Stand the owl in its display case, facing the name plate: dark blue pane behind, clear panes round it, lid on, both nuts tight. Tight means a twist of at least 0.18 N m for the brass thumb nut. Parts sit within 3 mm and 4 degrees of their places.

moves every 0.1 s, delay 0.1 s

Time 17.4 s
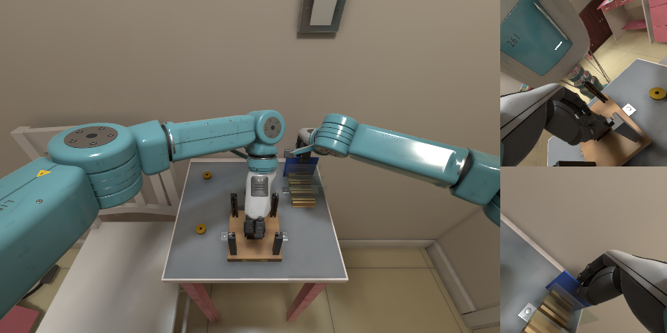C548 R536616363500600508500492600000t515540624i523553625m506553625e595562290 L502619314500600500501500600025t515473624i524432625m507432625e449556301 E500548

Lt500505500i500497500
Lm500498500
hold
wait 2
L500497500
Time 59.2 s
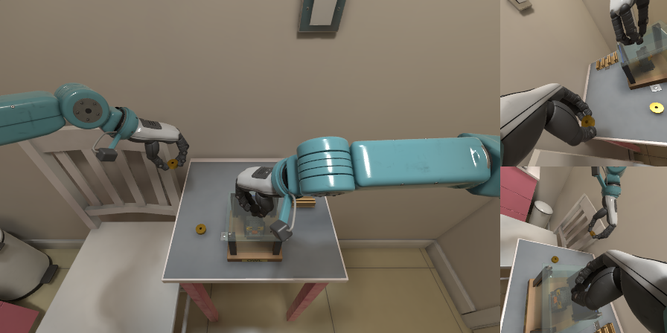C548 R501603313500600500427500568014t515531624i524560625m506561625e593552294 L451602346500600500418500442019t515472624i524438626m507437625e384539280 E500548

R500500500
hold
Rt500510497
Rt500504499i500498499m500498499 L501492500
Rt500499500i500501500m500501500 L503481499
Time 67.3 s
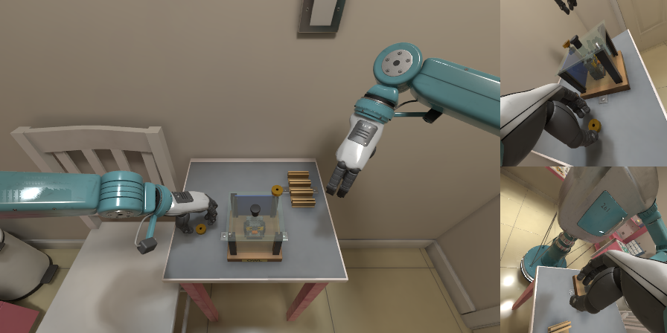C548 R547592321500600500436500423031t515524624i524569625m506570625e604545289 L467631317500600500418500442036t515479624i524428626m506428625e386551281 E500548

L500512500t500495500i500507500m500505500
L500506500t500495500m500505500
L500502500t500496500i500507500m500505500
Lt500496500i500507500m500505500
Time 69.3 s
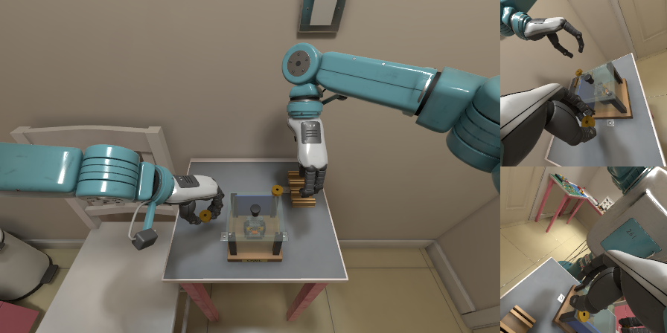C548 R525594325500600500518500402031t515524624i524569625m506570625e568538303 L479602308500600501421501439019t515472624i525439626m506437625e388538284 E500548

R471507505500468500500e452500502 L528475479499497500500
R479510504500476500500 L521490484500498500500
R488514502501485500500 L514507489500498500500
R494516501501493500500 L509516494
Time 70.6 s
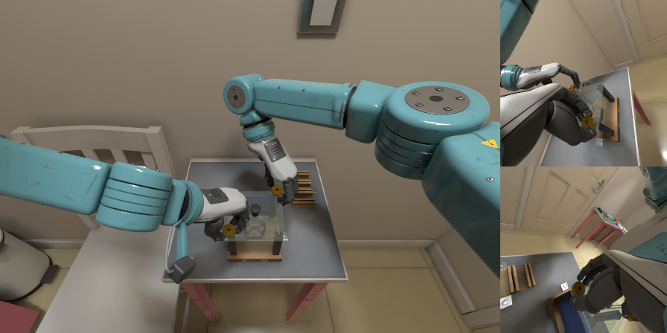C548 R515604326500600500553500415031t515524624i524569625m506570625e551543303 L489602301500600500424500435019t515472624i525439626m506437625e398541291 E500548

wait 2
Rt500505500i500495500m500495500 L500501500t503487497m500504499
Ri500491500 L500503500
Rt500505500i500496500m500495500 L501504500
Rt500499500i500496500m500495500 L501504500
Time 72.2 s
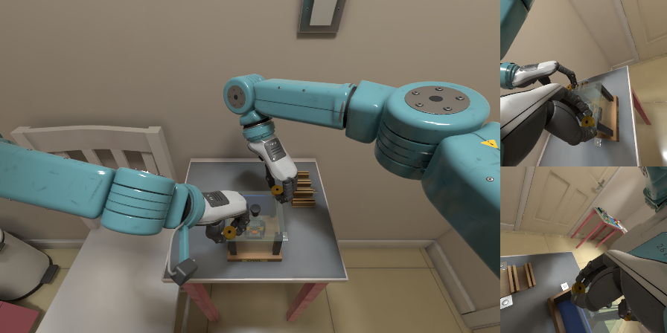C548 R515604327500600500553500415020t515528624i524563626m506563625e551543303 L489604301500600500424500435019t516472624i525439626m506437625e398543291 E500548

R500500499500549500500 L500501499500537500500t501487496
R500500500500556501500t502510498i499495499e534506501 L500500499500540500500i498509497m500505498
R500500500500553501500t502511497i499495498m500497499 L500500499500536500500e506470503
R500500500500551500500t503513497i499494498 L500500500500534500500
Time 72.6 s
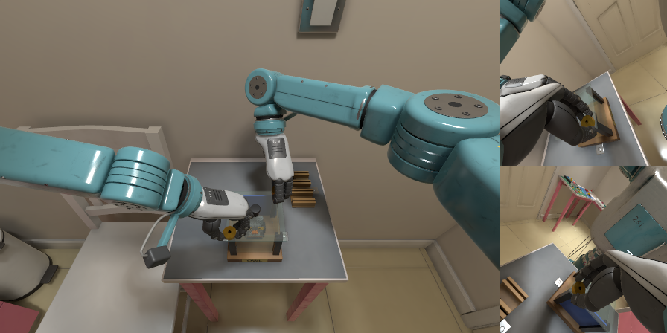C548 R515604327500600501494501400020t514528624i524563626m507563625e564545303 L489605300500600500403500476019t515472624i524439626m506437625e397533291 E500548

R500500500499550500500m499496499 L500500501500534500500e507499505
R500500500500549501500m499496498e549500490 L500500501500535500500
R500500500500554501500 L500500500500543500500e512532508
R500500500500558501500 L500500499500551500500
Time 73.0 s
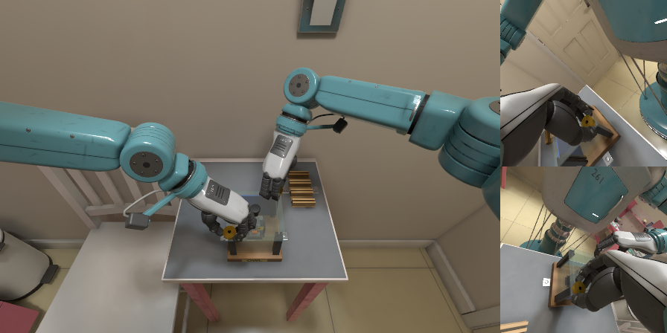C548 R515605327501600501429501429020t514528624i524563625m506563625e584546299 L489605301500600500403500525019t516472624i524439626m506438625e401537294 E500548

R500500500500557501500 L499500499500557500500t499487497m500504499
R500500500500553501500e536483484 L500500499500560500500e546511519
R500500500500546501500 L500500500500561500500
R500500500501540501500t502510497i499495498m500497499 L500500500501560500500t499489497i499507498m500503499e552501514
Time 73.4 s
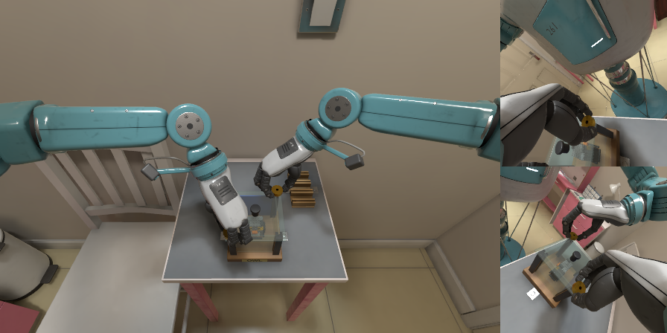C548 R515605327501600500400501501020t514528624i524563625m506563624e599539293 L489604300501600500452500588019t516473624i524439626m506438625e418544301 E500548

R500500499500536501500t501504499i499498499m500499499 L500500500501561501500t500496499i500502499m500501499
R500499499500531501500t500499500i500501500m500501500 L500500500501556501500t500501500i500499500m500499500e546496507
R499500500500509501500t500499500i500501500m500501500 L500500500500518501500t500501500i499499500m500499500
R499500500500485500500t501498500i500502500m500501500 L500500500500472501500t499502500i499498500m500498500
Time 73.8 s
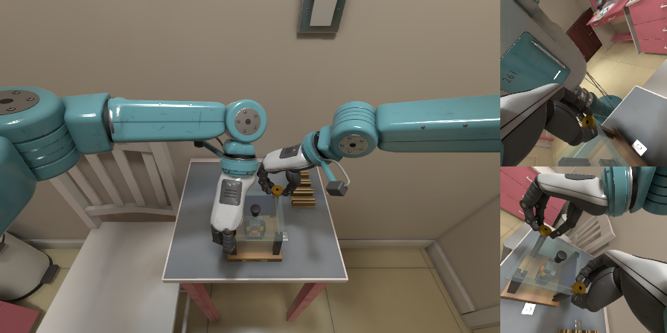C548 R514604327500600501410500544023t514527624i524565625m506565625e600533292 L489604300501600500524500597022t517474624i525437626m506437625e433543303 E500548

R499500500500470499500t501498500i500502500m500502500e497516502 L499500500500446501500t499502500i500498500m500497500e457502493
R499500500500464500500t500497500i500503500m500503500 L500500500500441500500t500504500i500497500m500495500
R501500500499458500500i500502500m500502500 L500500500500441500500i500497500e448496485
R500500500499452500500t500499500i500502500 L500500500500440500500t500501500i500495499m500497500
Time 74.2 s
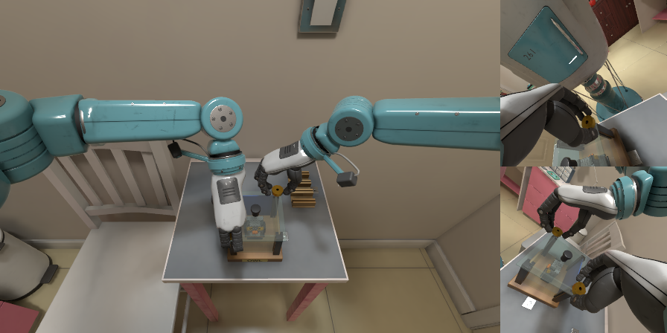C548 R515605327501600500400501504028t515525624i524567625m506567625e597541294 L489605300500600500456500590028t516477624i524435626m506433625e414544299 E500548

R499500499500446500500m500501500 L499500501500441500500t499498500
R499500499500442501500t500501500 L499500501500444499500e465479483
R500500499500443500500m501501501 L500499500500451499500i499500500
R500500500500447500500e448498514 L500499500500459499500
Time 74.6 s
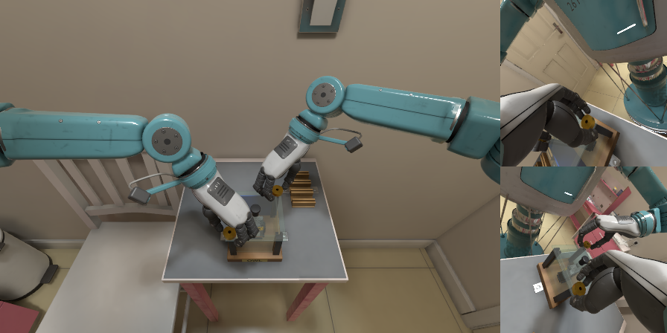C548 R514604326499600500426499432029t515524624i524569625m506568625e580547301 L489605301499600500404499528030t515476624i524431625m506431625e400536293 E500548

R501500500501448499500e448491510 L501500499500464499500t500499500e490494493
R501500501501446499500t501501500 L500500499499465500500e489514493
R500500501501444499500t501504500i499497500m500496500 L500500499499463500500t500497500i500503500m500503500
R500500501501442499500t500501500i499495500m500494500 L500500501500458500500t500495500i500505500m500504500
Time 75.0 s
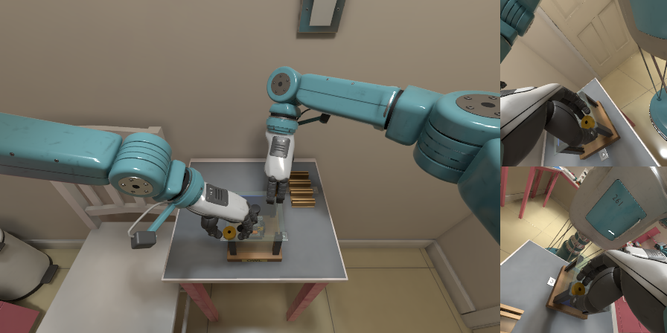C548 R515605326499600499504499400028t515525625i524568625m507568626e559545304 L489605300499600499405499469028t515475624i523432625m506432625e396539290 E500548

R501500501502445499500m500494500e471490500 L501499502501459499500i500505500m500504500
R502500501502465499500i500495500m500495500 L501499502501474499500t500496500i500505500m500502500
Rt500503500i501500500m500499500 L500499501501490499500t500497499i500501499
R501500501501498499500t500508498i500498499m500498498 Lt501492498i500502499m500503499
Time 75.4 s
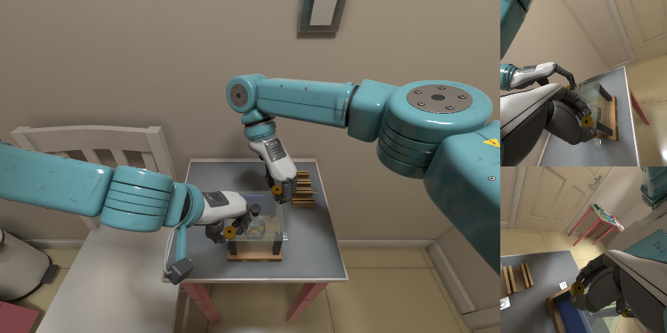C548 R515604326499600500553500415023t515525625i524563626m507562626e552542303 L489604301500600500423500436022t515472625i524436626m506435625e398545291 E500548

Rt501512497i499497498m499496497 Lt501487496i499504498m500505498
Rt501512497i499496499m499495498 Li499505499m500505498
Ri499495499m500494498 Lt501487497i499506499m500506498
R501500500500506500500t501511497 L501500501500504500500
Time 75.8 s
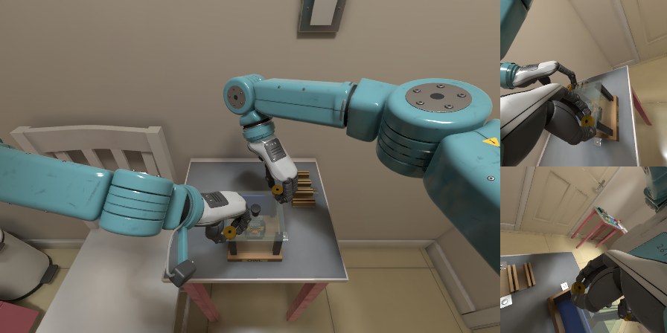C548 R515604326500600500553500415020t515528624i524563625m506562625e551542303 L489604300501600500424501435020t515471624i524436625m506435625e397545291 E500548

R501500500500527500500t502513497i499494498 L501500500500520501500
R501500500500548500500 L500500499500536501500t501487496
R501500500500556500500e535505500 L501500499499540500500e499472500
R500500500500556500500 L501500500499538500500e506471504
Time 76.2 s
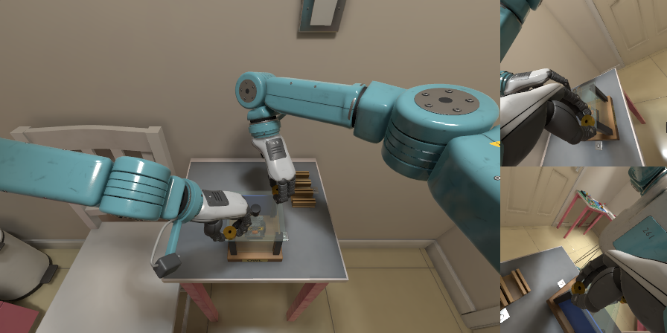C548 R515605326500600501511501401020t513527624i523562625m507561625e560545303 L489605300500600500406500465019t516471624i524437625m506436625e396538290 E500548

R500499500500554501500 L501500500500536500500
R501500500500551501500e550501493 L501500500501535500500
R501500500500552501500 L501500500501538500500e508522506
R501500500499557501500 L500500499500546500500
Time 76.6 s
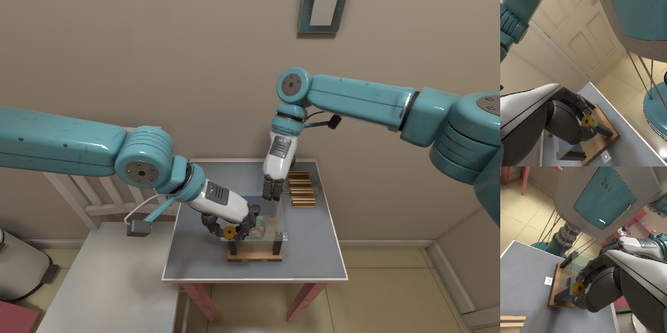C548 R515605327501600501432501426019t513527624i523562625m507561625e580545301 L489605301500600501403499522019t517471624i524437625m506436625e400537293 E500548

R501500500499559501500 L500500499499554500500
R501499500500556501500e542484482 L501500499499559500500
R501499499500551501500t504513497i499495499m499494498 L500500498500560500500
R500500499500544501500 L500500498500560501500
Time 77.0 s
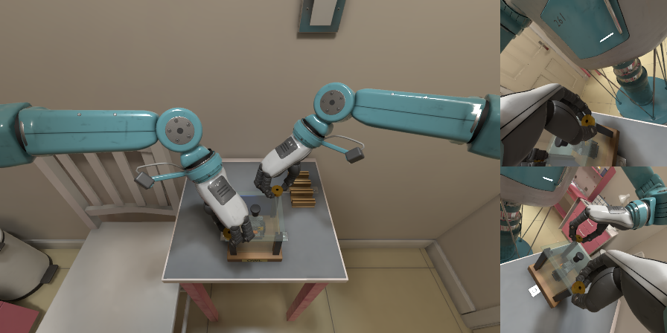C548 R515605327501600501400501497019t514528624i524563625m507562625e597539294 L489605301501600500448500586019t517471624i524437625m506436625e414545299 E500548

R500500499500539501500t503508498i499496499m500496498 L500500498501560501500t499492498i499504499m500503499e554500514
R500500498500535501500t500502500i500499500m501499500e505482496 L500500498501560501500t500498500i500501500m500501500
R499499498500527501500t499499500i500500499m501501500 L500499499500549501500t500501500i500499500m500499500
R500500498500503501500t499499500i500501500m500501500 L500500499500507501500i500498500m500498500
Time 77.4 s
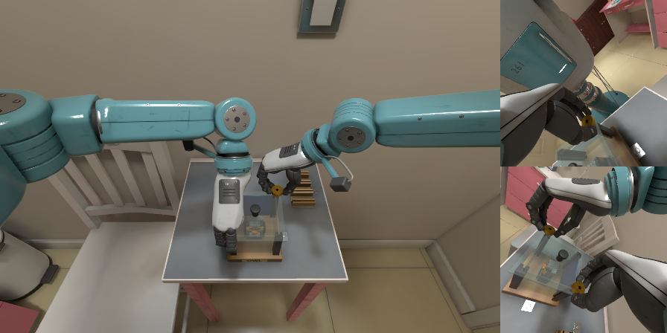C548 R515604327501600500411501545022t513527624i524564625m507563626e600532292 L489604300501600500525500597022t518473625i524436626m506436625e433544303 E500548

R500500499500480500500t500498500i500502500m500502500e500508501 L500501499500465501500t499501500i500498500m500497500e473503496
R499500500500468500500t500497500i500503500e499523502 L498500500500444501500t499502500i500498500m500497500
R499500499500463500500t500498500m500502500 L499500500500441501500i500497500m500497500
R500500499500457500500t501499500i500501500m500504500 L500500500500440500500t500501499i500498500e448499484
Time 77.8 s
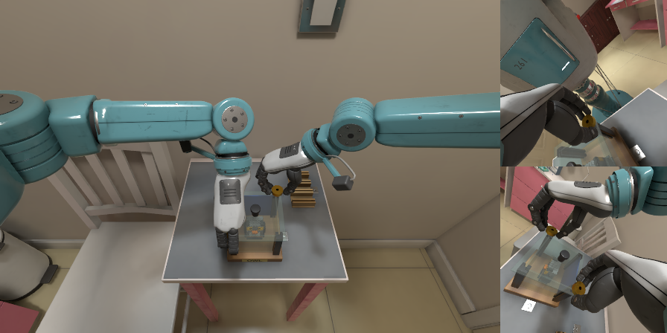C548 R515604327501600500401501515026t513525624i524567625m507565626e599539293 L489604300500600501472499596026t517475625i524434626m507433625e418545301 E500548

R499500499500451500500i500501500 L499500500500440500500i500498500
R499500499500445500500 L499500500499442499500t499500500e457487481
R500500500500441500500t501500500 L500500500500445499500
R500499500500442500500 L500499500500452499500e479475488
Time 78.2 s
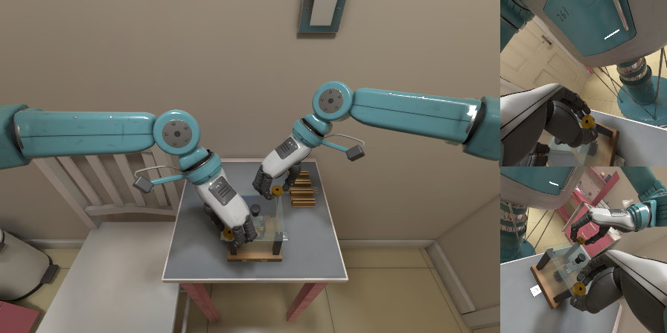C548 R515605327500600500416500446029t514524624i524568625m507569626e584546299 L489605301499600500409499543029t516476624i524431626m507432625e401540293 E500548

R500500499500446500500e447498513 L500499499500459499500
R501500500501446499500 L500500498499463499500e488503492
R501500501501444499500e447492506 L500500498499463499500t499500500e488523492
R500501501501441499500i500497501m500494500 L499501500500459500500t499495500i500506500m500505500
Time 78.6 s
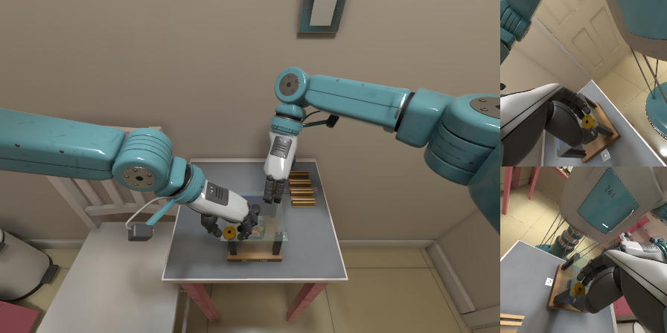C548 R515605326499600500480500402029t515524624i524568625m507569626e562545304 L489605300500600500401500485029t516475624i524431626m507432625e395539290 E500548

R500499501501439499500 L500499502500456500500
R501500501501465498500i500496500m500494500 L502498502501474499500t500495500i500506500m500499500
R501500501501512498500t500502500i500498500m500499500e505497500 L501500501500509500500t500495500i500502500m500499500
R501501501502546499500t501506499i500497499m499498499 L500501500500533500500t501495499i500503499m500503499
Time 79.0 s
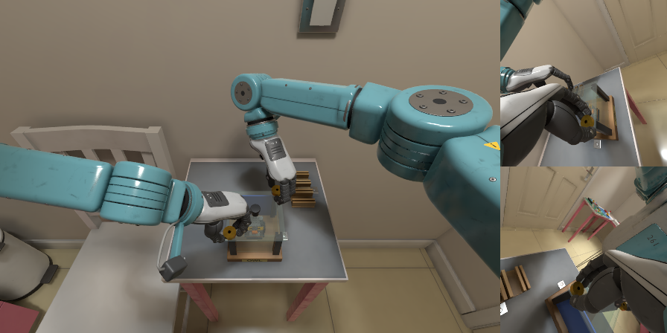C548 R515605326500600499539499408024t515524624i524564626m507563626e554544304 L489605300500600500416500445022t515472625i524436626m507433625e396544290 E500548

R501500501501556500500t501511498i499495499m499496498 L500500501500539500500t501492497i499505498m500506498
R501500501500557500500t502514496i499494498m499494497e548503497 L500499501500538500500t500488496i499508498m499508498
R500500501500556500500t502513497m500495498 L501499502500538500500
R500499500500556500500t503513497i499494498m500495498 L501499502500539499500t499488497m500506498
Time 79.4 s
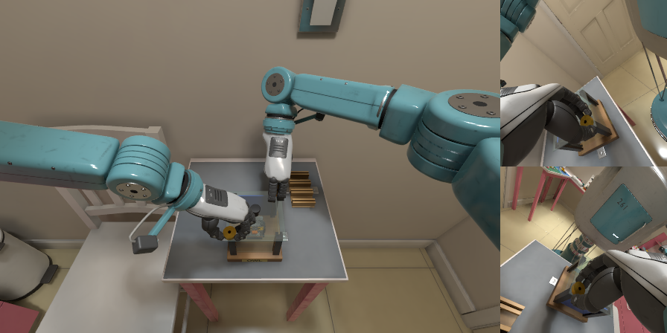C548 R514605327500600501454501411019t514527624i524562625m506561625e572545302 L489605300499600500400499503018t517470624i524438626m506435625e398537291 E500548

R500500500500558500500e556496485 L501499501500545499500e516525509
R501500500500560500500 L501499501500552499500
R501499500500558501500e547485481 L501499501500558499500
R501499500500553501500 L502499500500560500500
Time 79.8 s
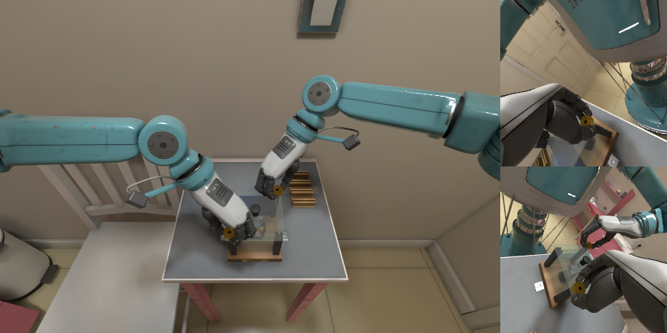C548 R515605327502600500406502465019t514528624i523562625m506561625e593542296 L489605300500600500420500560018t517470624i524438626m507436625e408546296 E500548

R501500500501546501500 L502499500500559500500t497488496e551502518
R500500499501539501500t502510498i499495499 L502499500500558500500t497490497i499505498m500504498
R500499499500535501500t501504499i500498499m500498499 L502499499500558500500t499496499i499502499m500502499
R500499499500532501500t499500500i500501500m500501500e504491497 L502499499500557500500t501500500i500499500m500499500e547495507
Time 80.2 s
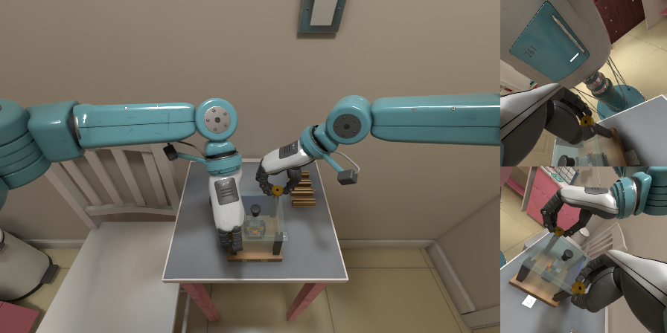C548 R515605327501600500404501527019t514528624i524563625m506561625e599532293 L488605301500600501491499600019t517471624i524439625m507436625e427547302 E500548

R500499498500514501500t500499500m500501500 L502499499499526500500t500501500i500498500
R500500499500489501500t500498500i500502500m500502500 L502499499500481501500t499501500i500498500m500497500
R499501500500472500500t501498500i500502500m500501500e499514502 L501500499500451500500t498501500i500498500m500497500e462503495
R499500500500465500500i500502500m500502500 L500500500500442500500t499502500i500497500m500496500
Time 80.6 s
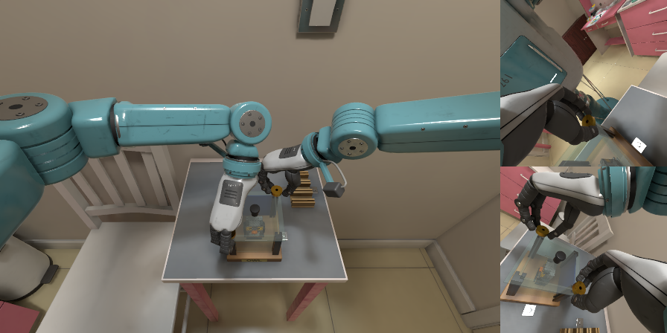C548 R515605327501600500406501533024t513526624i524565625m506564625e599534293 L489605300500600501503499600024t518474625i524436626m507434625e426547302 E500548

R501499499500460500500 L500499500499441500500m500498500e449499486
R500499499500454500500 L500499500499440499500t500502499
R499500499500448500500i500501500m500502500 L500500501500441499500t500501500i500498500e451492480
R499501500500443501500i500501500m500502500 L500501501500442499500t499499500i500497500
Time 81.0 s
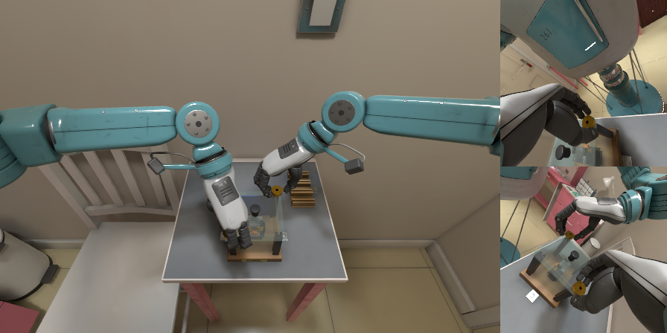C548 R515605327501600500403501474027t514525624i524567625m506566625e591544297 L489605301499600500427499568029t517476624i524433626m507431625e406545296 E500548

R500500500500441501500t501500500i500501500m500502500 L500499501500447499500t499499500i500498500e471477485
R500500499500443500500i500501500 L500499500500455499500
R500500499501444499500i500501500e444495512 L500499498499461499500t499500500i499500500e487494492
R501500500501442499500 L500500498499461499500e490515492
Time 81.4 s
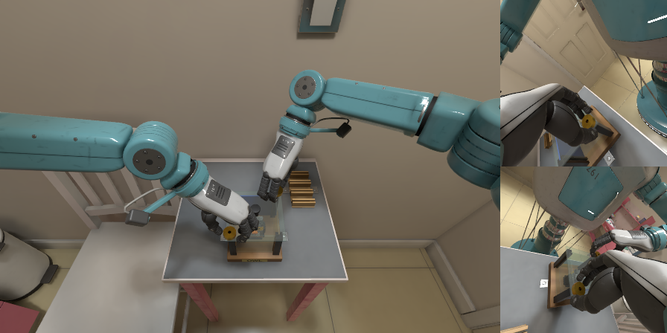C548 R514605326499600499453499411029t515524624i524568625m506568625e570546303 L489605301499600501400499503029t516475624i524431626m507431625e396539291 E500548

R501499501501439499500i500496500m500496500 L500500500500459500500t499497500i500505500m500503500
R501500501501438499500i500495500m500495500e456491500 L500500501500456500500t499495500i500506500m500504500
R501500501502446498500i500495500m500495500 L501499502501459499500t500495500i500506500m500504501
R501500502502468498500i500495500m500495500 L501499502501475499500t500496500i500505500m500499500
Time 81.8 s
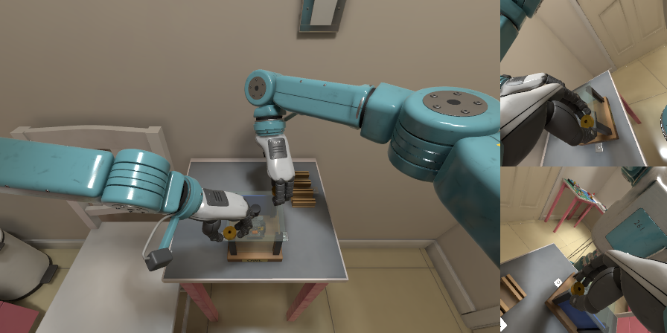C548 R515605326499600499537499407025t515524624i524564625m506564625e552543303 L489605300499600499415499447023t515472624i524435626m507433625e396547290 E500548

R501499501501488499500t500504500i500499500m500499500 Lt501498499i500502499m500501499
R501500501t501509499i499497499m500498499 Lt501492498i499503499m500503499
Rt501509498 Lt502487496i499505498m499506498
Rt501505499m500499499 Lt502486496
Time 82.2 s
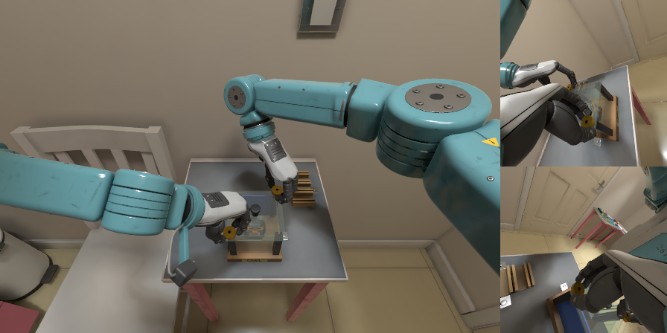C548 R515605326500600500554500416021t515527624i524563625m506562625e551542303 L489605300500600500424500435021t514472624i524437625m507435625e397548290 E500548

Rt500505499 Li499507498m500505498
R500500500500508500500t501507499i500496499m500498499 L500499501500505500500
R500500500500530500500t501508498 L500500500500522500500
R500500500500550500500t501510498i499494499m500495499e526505501 L500500500500537500500
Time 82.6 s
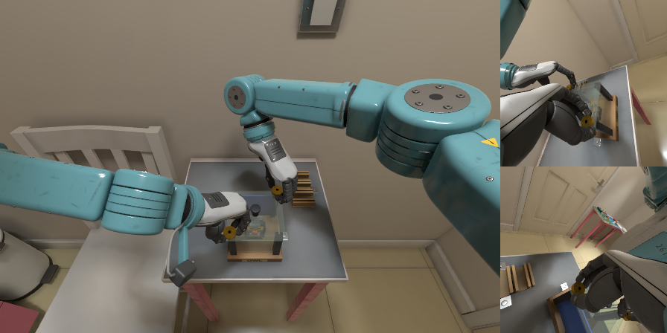C548 R515605326500600500545500411021t515527624i524563625m506562625e553543303 L489605300500600500420500441019t515471624i524437625m507436624e396547290 E500548

R500500500500558500500 L501500500500541500500
R500500500500559500500t502512497i499493498m500494498 L501500500500540500500
R500500500500558500500t502513497e554502494 L501499500500540500500
R500500500500557501500t503513497 L501499500500540500500e513505508
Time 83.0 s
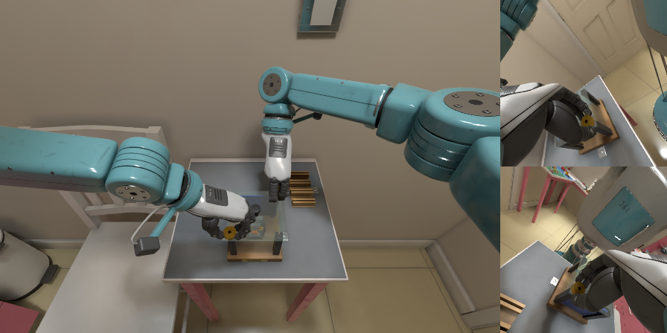C548 R515605326501600500466501406019t514527624i524562625m506561625e571545303 L489605301500600500400500494019t516471624i524437625m507436624e397539291 E500548

R501500500500558501500 L501500500500545500500e519523510
R501500500500560501500 L501500499500552500500
R501500500500558501500e547487481 L500500499500558500500
R501500500500553501500 L500500499500560500500
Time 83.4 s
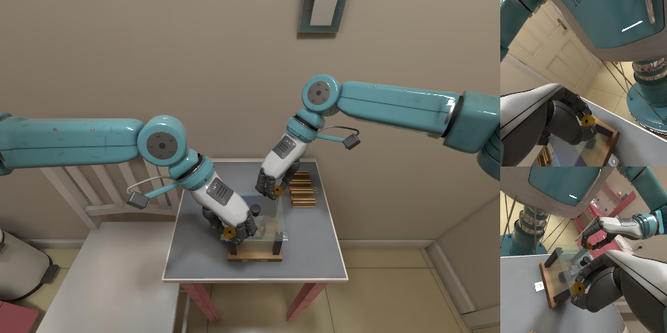C548 R514605327501600500404501473019t514527624i524562625m506561625e593542296 L489605301500600501425500566019t517471624i524437625m507437624e407547296 E500548

R501500500501546500500 L500499498500560501500
R500500499501539500500t503511497e511471493 L500499498500558501500t499488497i499506498m500503499e552500515
R501500499500535501500t501505499i499497499m500498499 L500500498500558501500t499495499i499503499m500501500
R501500498500532501500t499500500i500501500m500501500e504489497 L500500498500559501500t500500499i500499500m500499500e548494508
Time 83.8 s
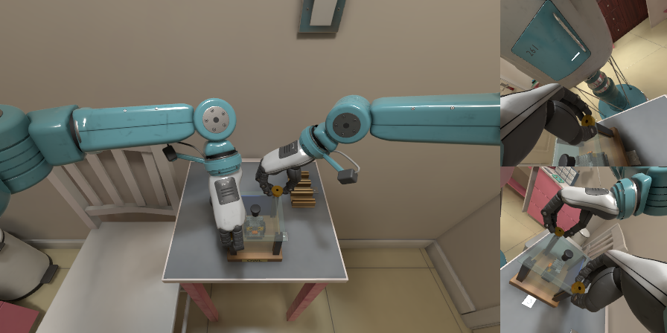C548 R515605327501600500403501526019t515528624i524562625m506562625e599531292 L489605301501600500489500599019t516471624i524437625m507436624e427548302 E500548

R500500498500516501500t499499500m500501500 L500499499500530501500t500501500m500499500
R500501499500491500500t500498500i500501500m500501500 L500500499500485502500t500501500i500498500m500498500
R499501500500473499500t501497500i500502500m500501500e499513502 L499500499501453501500t500501500i500498500m500497500
R499500500500466500500t501496500i500503500m500503500 L499500500500443501500t500501500i500497500e452504490
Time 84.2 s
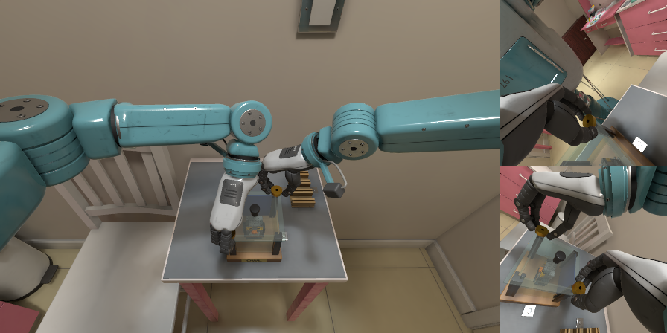C548 R515605327501600500406501534023t514526624i525564626m506564625e599533293 L489605300500600500505500600024t516474624i524435625m507435624e426548302 E500548

R501500500500461500500t500498500 L500500500499441500500i500498500
R500499499500455500500t501500500i500503500m500503500 L500500500500440500500e449497483
R499500499500449500500m500502500 L499501500500441500500
R499500499500444501500t501501500i499501500 L499500500500444499500
